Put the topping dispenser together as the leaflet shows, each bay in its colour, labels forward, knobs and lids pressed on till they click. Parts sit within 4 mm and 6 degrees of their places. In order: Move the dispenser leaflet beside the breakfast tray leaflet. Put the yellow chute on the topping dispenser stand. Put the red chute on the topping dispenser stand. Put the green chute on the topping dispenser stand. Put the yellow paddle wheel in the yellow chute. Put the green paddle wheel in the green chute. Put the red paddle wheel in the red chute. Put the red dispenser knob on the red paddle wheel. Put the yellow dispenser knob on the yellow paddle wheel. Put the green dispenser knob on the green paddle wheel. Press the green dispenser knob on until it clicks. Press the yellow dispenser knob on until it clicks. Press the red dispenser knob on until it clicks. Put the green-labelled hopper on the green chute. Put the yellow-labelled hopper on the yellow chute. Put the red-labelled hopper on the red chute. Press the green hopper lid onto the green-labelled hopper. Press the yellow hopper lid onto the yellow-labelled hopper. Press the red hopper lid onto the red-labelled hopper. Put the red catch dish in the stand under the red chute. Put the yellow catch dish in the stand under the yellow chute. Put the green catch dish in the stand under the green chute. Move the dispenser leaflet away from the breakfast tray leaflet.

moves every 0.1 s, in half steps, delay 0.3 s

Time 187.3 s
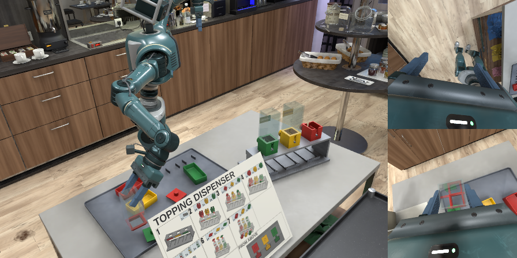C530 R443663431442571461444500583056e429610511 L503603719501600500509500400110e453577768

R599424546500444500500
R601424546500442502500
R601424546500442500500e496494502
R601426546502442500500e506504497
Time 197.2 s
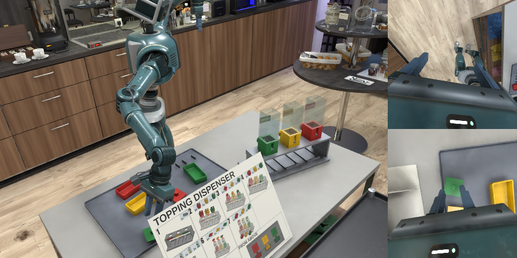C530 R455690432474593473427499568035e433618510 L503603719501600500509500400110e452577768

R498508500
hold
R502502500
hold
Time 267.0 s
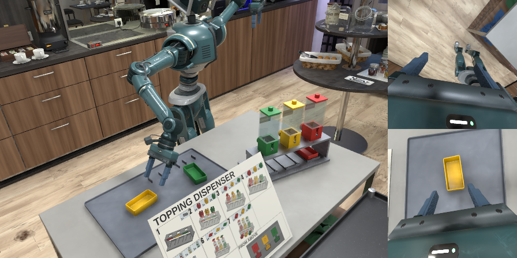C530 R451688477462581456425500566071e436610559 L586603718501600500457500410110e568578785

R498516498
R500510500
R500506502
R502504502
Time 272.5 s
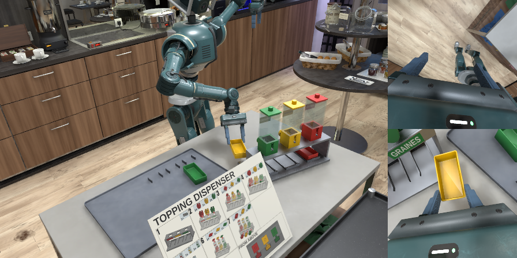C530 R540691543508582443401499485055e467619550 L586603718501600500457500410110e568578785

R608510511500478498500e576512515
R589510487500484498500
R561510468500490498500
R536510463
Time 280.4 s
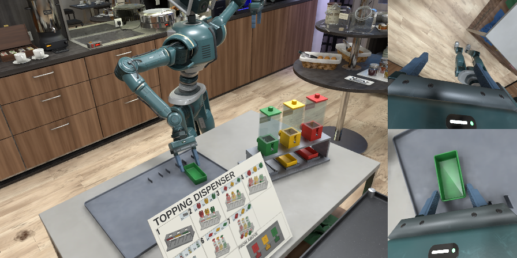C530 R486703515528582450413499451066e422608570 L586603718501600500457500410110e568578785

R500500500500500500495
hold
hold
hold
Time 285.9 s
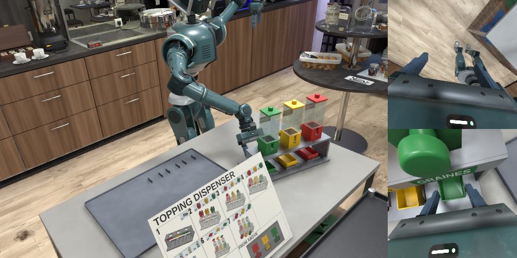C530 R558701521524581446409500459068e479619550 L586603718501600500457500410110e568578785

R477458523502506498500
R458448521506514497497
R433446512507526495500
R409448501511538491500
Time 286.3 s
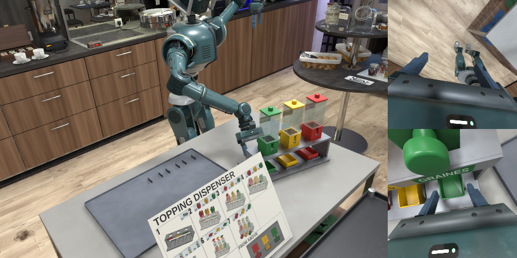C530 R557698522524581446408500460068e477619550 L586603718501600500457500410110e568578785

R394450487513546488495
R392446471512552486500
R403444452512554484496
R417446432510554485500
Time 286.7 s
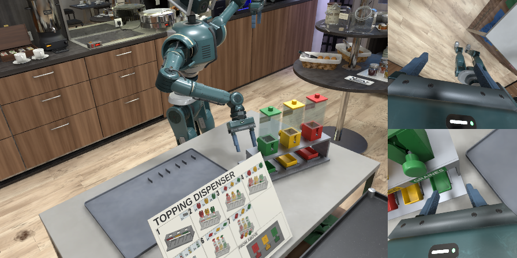C530 R544687525518583447403506476065e464615550 L586603718501600500457500410110e568578785

R434450422508550485500
R452456419506542485500
R465464430504534487496
R475472443501528492500
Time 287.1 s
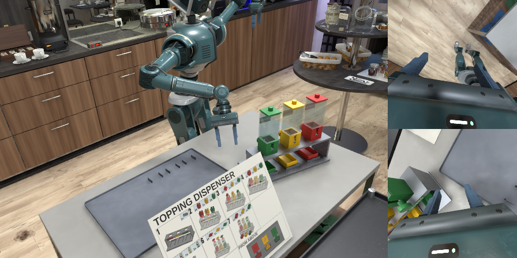C530 R524676515507586449402517514056e447612554 L586603718501600500457500410110e568578785

R483480458499520494500
R488486471500512496500
R492490483500508498500
hold
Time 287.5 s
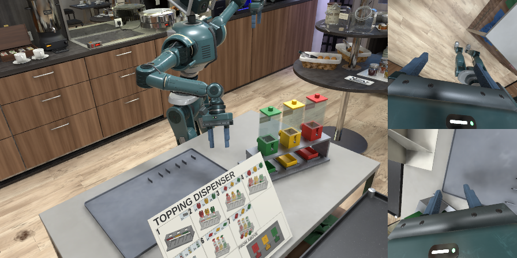C530 R516668501502587451411524540052e445612555 L586603718501600500457500410110e568578785

hold
hold
B499498501
B496493506
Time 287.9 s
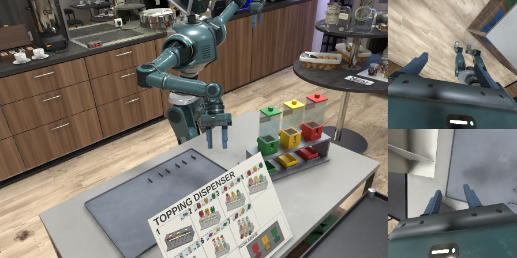C530 R514666496500587451415526546052e446611555 L586603718501600500457500410110e568578785

B491485512
B487477519
B483471524
B481467527
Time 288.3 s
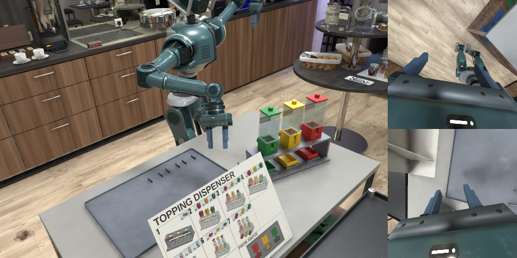C530 R515666496501587451414526544052e446611554 L585603718500600500458500409110e566578784

B480465528
B481466528
B483468527
B485473523
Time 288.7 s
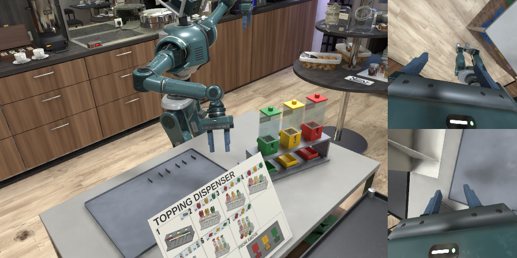C530 R516666490504587451411526538052e444611544 L570603716501600500465500406110e549578782

B488479518
B492487511
B496494505
B496495505
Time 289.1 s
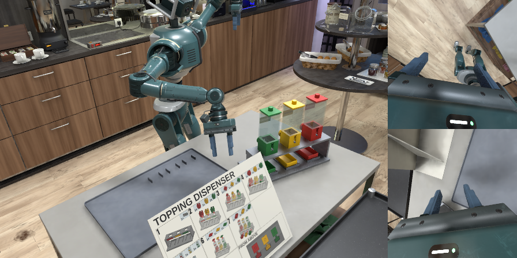C530 R518666484508587452409526532052e442611532 L556603713501600500472500404110e529578777

B491490510
B483481518
B477473524
B473468528
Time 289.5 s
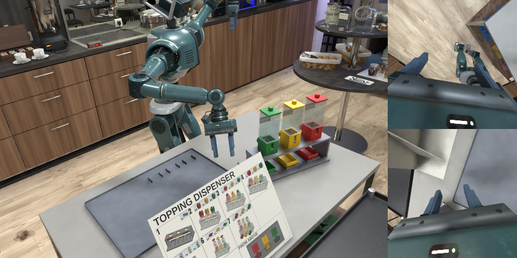C530 R520666483509587452408525530052e442611528 L552603713501600500474500404110e523578776

B472466530
B472466530
B474469528
B478475523
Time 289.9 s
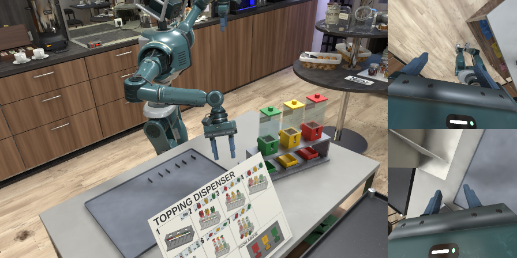C530 R520666479512587453406526523052e440611520 L536603711501600500481500402110e505578772

B485482517
B492490510
R504500501 B495495505
B491493509
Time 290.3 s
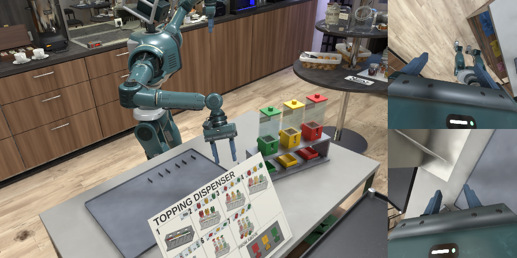C530 R520666474516587454405526516052e437611509 L519603707501600500488500401110e482578766

B482485518
B472476527
B465469533
B463467536
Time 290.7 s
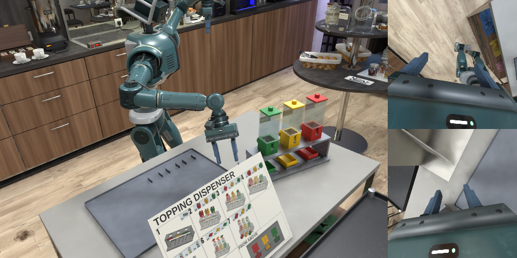C530 R522666474517587454404525514052e437611506 L514603707500600500491500400110e475578763

B464468536
B468472532
B475478525
B484486515
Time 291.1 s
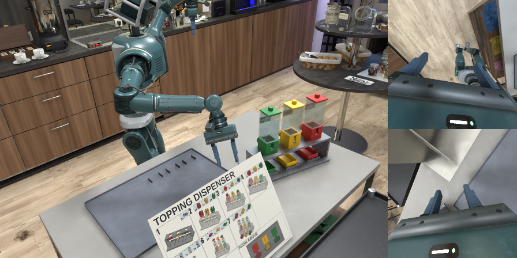C530 R522666472521587456403526504052e435611496 L492603702501600500500500400110e450578756

hold
hold
hold
hold
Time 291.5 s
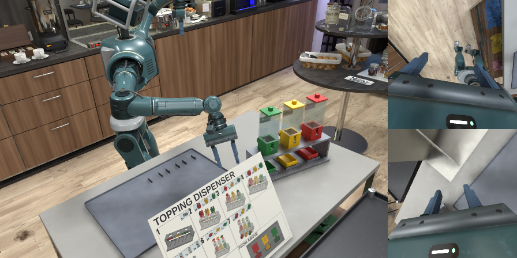C530 R522666470524587458403526498052e435611488 L477603698501600500507500400110e430578749

hold
hold
hold
R500480500
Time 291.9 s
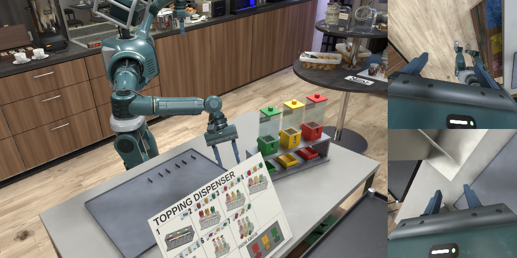C530 R522666470524587457403526498052e435611488 L479603699501600500506500400110e430578749

R498458496500502500500
R492434483502510498500
R486424466503520494500
R474430437506534487500
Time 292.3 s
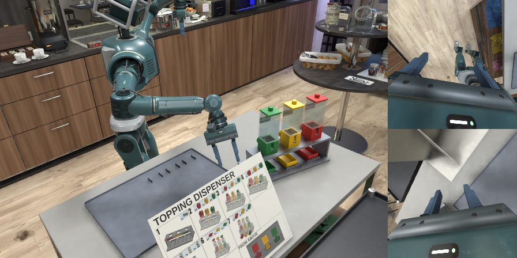C530 R522664470524587457403526499052e434611488 L479603699501600500506500400110e430578749

R463442414508544485500
R457452401508552481500
R459458400504552481500
R459460400502552482500
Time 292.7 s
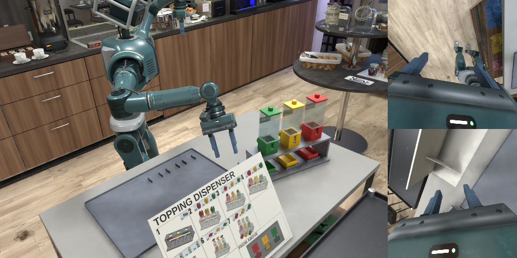C530 R519649461521587456406531517052e433611488 L479603699501600500506500400110e430578749

R460462404500550482500
R463466414498544482500
R471474427496536486500
R481488444495526491500
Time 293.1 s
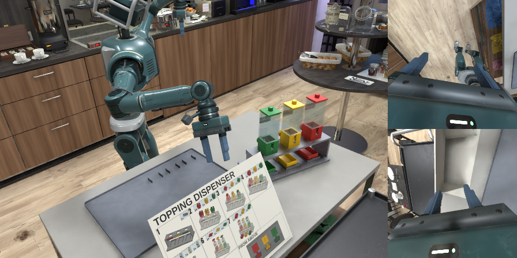C530 R510640440516587453424541550052e431610488 L478603699501600500506500400110e430578749

R489502457495518495500
R494512470
R500514484
R501510492500500500500
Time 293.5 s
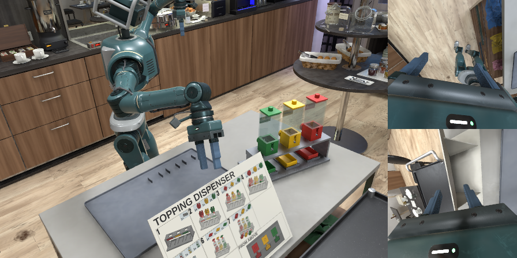C530 R505636426512584448442549565052e434609488 L478603699501600500506500400110e430578749

R501506496
hold
hold
hold
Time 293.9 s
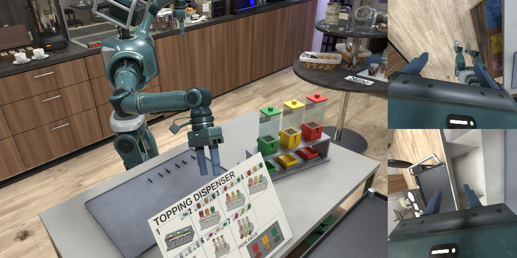C530 R505638422511584447444549567052e435609489 L478603699501600500506500400110e430578749

R501512492500500498500
R502526484498500496500
R501536478
R503536477
R505536477
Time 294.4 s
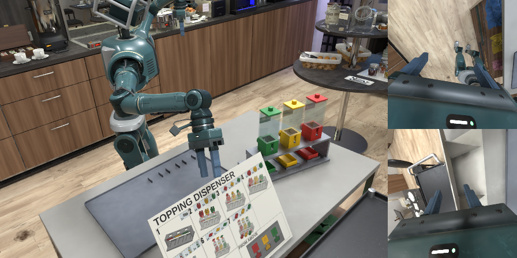C530 R505640421512584447444550566052e436610489 L478603699501600500506500400110e430578749

R505534477
R503530479
R502524484
R503518490
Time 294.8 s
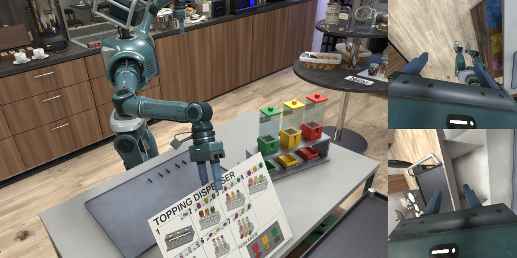C530 R506648416513583446445551566052e437610489 L478603699501600500506500400110e430578749

R503510494
R502504498
hold
hold
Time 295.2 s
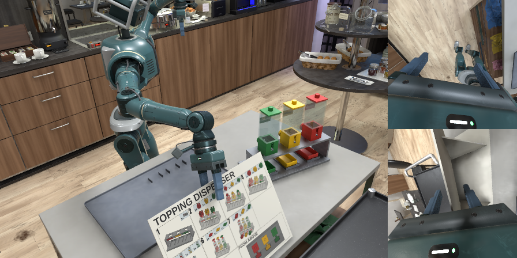C530 R506653413513583446445551566052e440611489 L478603699501600500506500400110e430578749

R498500500500500500460
R500500500500500500460
R500500500500500500460
R500500500500500500460
R500500500500500500465
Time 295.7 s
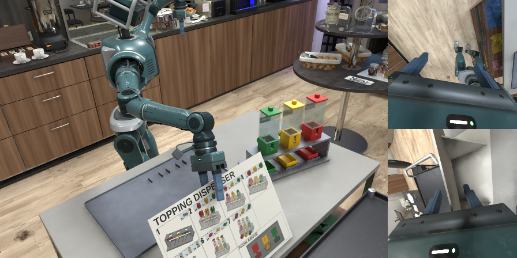C530 R506653413513583446445551566048e441611489 L478603699501600500506500400110e430578749

hold
hold
hold
hold
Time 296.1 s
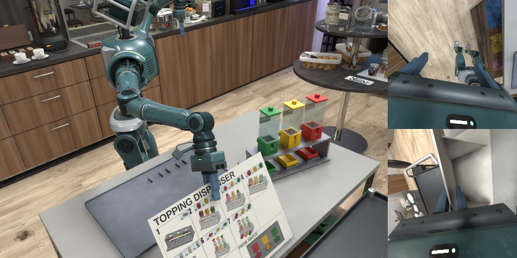C530 R507653413513583446445551566012e441611489 L478603699501600500506500400110e430578749

hold
R498484500500498500500
R497468504500494500500
R493456511498482498500
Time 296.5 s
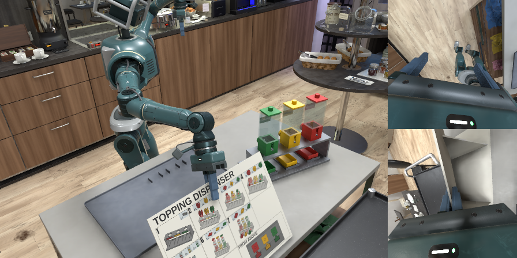C530 R507653413513584446445551566003e441611490 L478603699501600500506500400110e430578749

R486458520498470498500
R479468527498460498500
R476480531500454498500e425508495 Le500500500
R474486535500448500500
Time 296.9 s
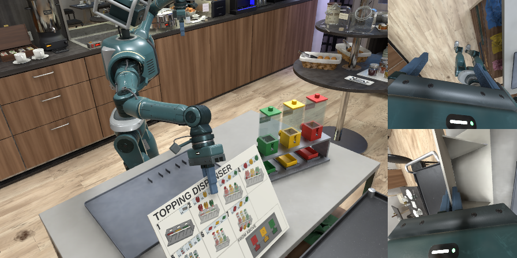C530 R505647415517583448439551561003e438610489 L479603699501600500506500400110e430578749

R475486539500444500500
R471484542498442500500
R469484542498442498500
R469484544500440498500
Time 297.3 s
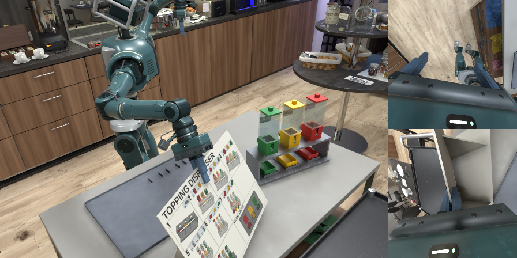C530 R500643422534584457421550536003e423611488 L479603699501600500506500400110e430578749

R469486544500442498500e459518509
R470486548498442498500e467522508
R470488550498442500500
R471488554500442500500
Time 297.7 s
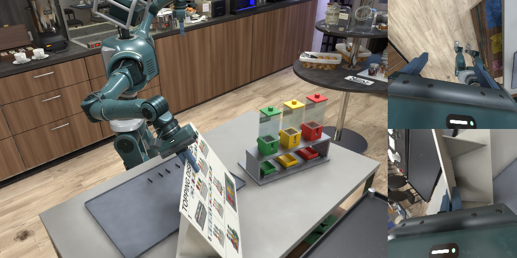C530 R494640431550583475414551499003e410613489 L478603699501600500506500400110e430578749

R471488556500442498500
R471490560500442498500
R472490564498442498500
R475492570498442500500e490508503
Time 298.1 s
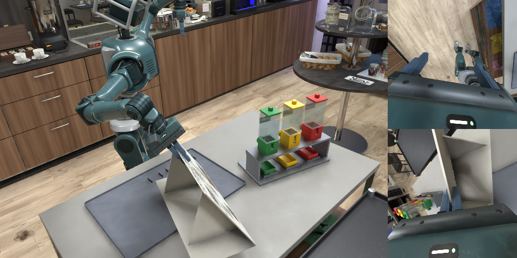C530 R487638441555583498422551464003e405617490 L479603699501600500506500400110e430578749

R475494574500440500500e494510503
R478494579502440500500e493510505
R478496581500442500500
R478496585500442500500e483492506
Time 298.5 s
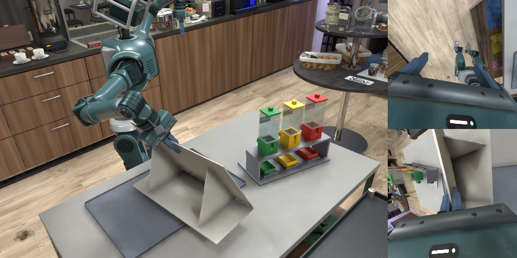C530 R481636455551583520445550434003e402618492 L478603699501600500506500400110e430578749

R479498589500442500500e480476504
R481498593500442500500e480468504
R484498595500442500500e482462504
R488498598500442500500e492468501
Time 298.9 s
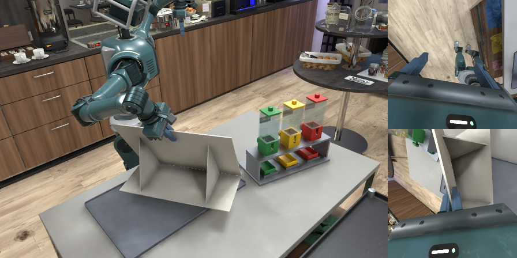C530 R476636472538583540477550417003e400618492 L479603699501600500506500400110e430578749

R497498601500442500500e506468499
R512500609500442500500e525476491
R527500616500446502500
R545500613502456502500
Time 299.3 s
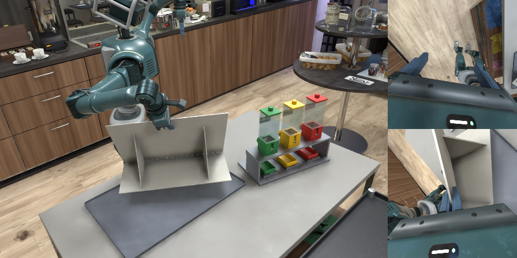C530 R473636492519584551514549414003e396611493 L478603699501600500506500400110e430578749

R562500609502466500500
R577500599502478500500
R588498592500488500500
R596498587500494500500
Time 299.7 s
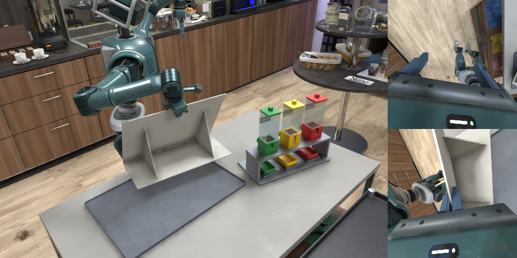C530 R479636516499584555543550425003e405608490 L479603699501600500506500400110e430577749

R599500584
R599500584502498500500
R597500583502496500500
R597502583
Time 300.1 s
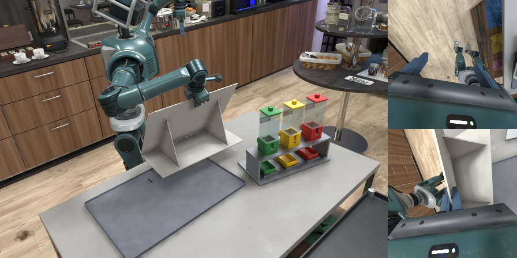C530 R497636535494584554550549429003e426608488 L479603699501600500506500400110e430577749

R597506585500498500500
R595512585500496500500
R594516587500494500500
R591520583502496500500
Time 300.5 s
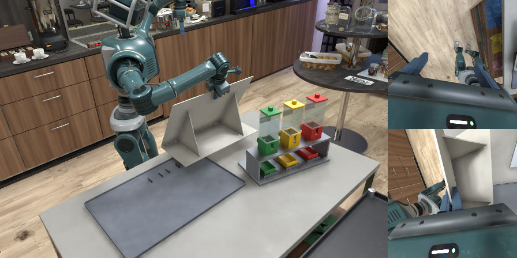C530 R516637552492584554552550430003e451610493 L479603699501600500506500400110e430577749

R582520576502496500500
R552514548
R520504518
R504498498500502500500
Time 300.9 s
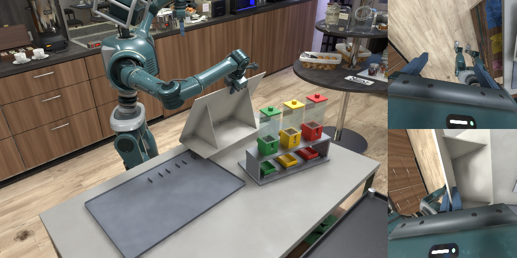C530 R535641571490584554555550433003e474613505 L479603699501600500506500400110e430577749

hold
R504500501e502494502
R525506523500498502500e523496525
R546512545e542498549
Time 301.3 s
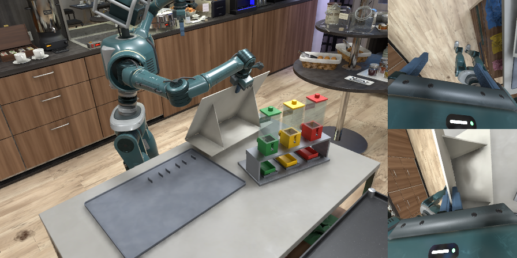C530 R540642575490584554555550433003e480613512 L478603699501600500506500400110e430577749

R546518547500496500500
R535520534
R516520516
R507516505
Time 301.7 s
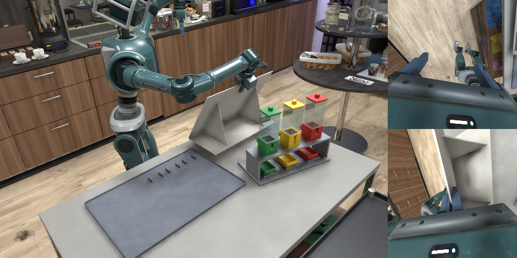C530 R546644581488584553556550434003e485613517 L479603699501600500506500400110e430578749

R502510500
R500504500
R498502500
hold
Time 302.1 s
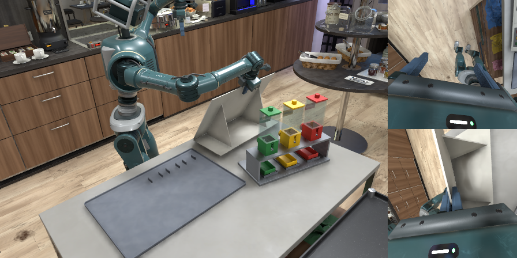C530 R549648584489584553557549434003e489614522 L479603699501600500506500400110e430578749

R500500500
hold
hold
hold
hold
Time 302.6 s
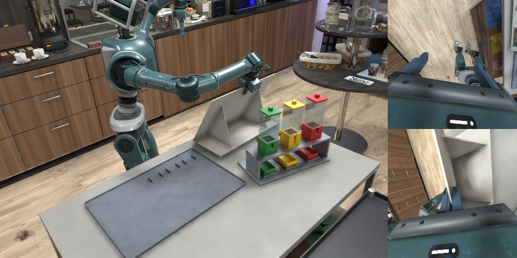C530 R549649584489584553557549434003e489614522 L479603699501600500506500400110e430578749

hold
R500496500
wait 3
R498506500
R498516500
R500520500
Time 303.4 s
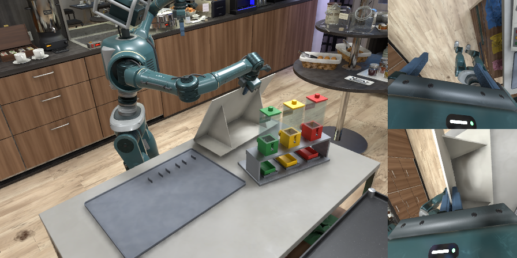C530 R549649584489584553557550434003e489614522 L479603699501600500506500400110e430578749

R500518500
R500512500
R498508500
hold
